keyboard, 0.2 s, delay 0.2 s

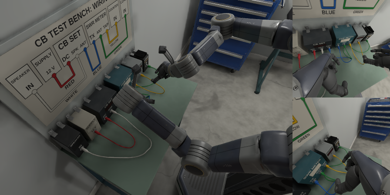R 33 584 564, -64 77 3, 28 20 94, 37, tips 15 11 113, 15 83 114, 7 44 74, -10 40 66, -22 39 60. L -4 582 423, 65 69 31, 74 -47 -48, 37, tips 15 -11 113, 15 -83 114, 6 -44 74, -10 -40 66, -22 -39 60. Base. Camera 1602, 0 80 60, 100 1 0

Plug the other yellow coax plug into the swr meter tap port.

esc
